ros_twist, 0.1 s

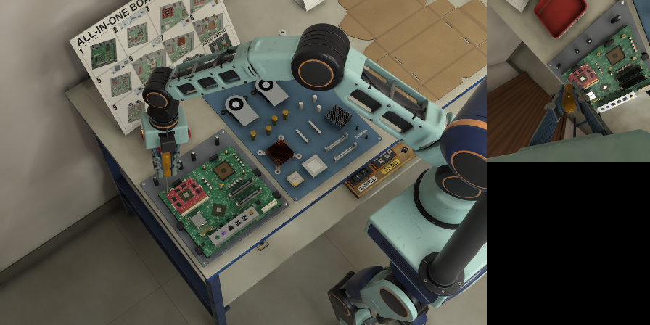R 512 408 135, -6 15 -99, -40 -91 -11, 18. Base. Camera -184 678 1521, 38 -27 -88, -61 -80 -2

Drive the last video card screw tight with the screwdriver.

twist: {linear: {x: -0.017, y: 0.046, z: 0.005}, angular: {x: -0.33, y: -0.14, z: 0.04}}
gripper: {position: 0.000}
cmd_vel: {linear: {x: 0.000, y: 0.000}, angular: {z: 0.00}}
